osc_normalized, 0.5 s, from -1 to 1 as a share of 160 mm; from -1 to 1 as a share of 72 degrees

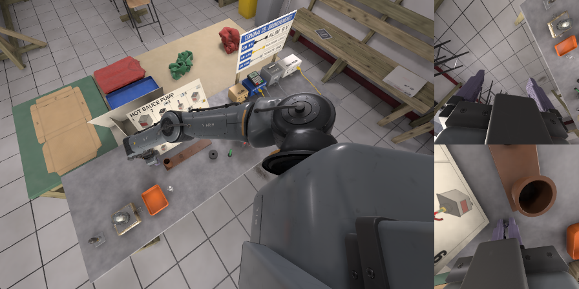R 574 -272 834, 0 0 -100, -58 81 0, 12. L 423 358 1284, 0 0 -100, 0 -100 0, 94. Base. Head -79 66. Camera 171 -59 1717, 8 -40 -91, -98 -19 0

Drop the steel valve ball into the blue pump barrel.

[-0.037, -0.027, 0.233, 0.000, 0.000, 0.000, 1.00, 0.000, 0.000, 0.000, 0.000, 0.000, 0.000, -1.00, 0.000, 0.000, 0.000, 0.000, 0.000]
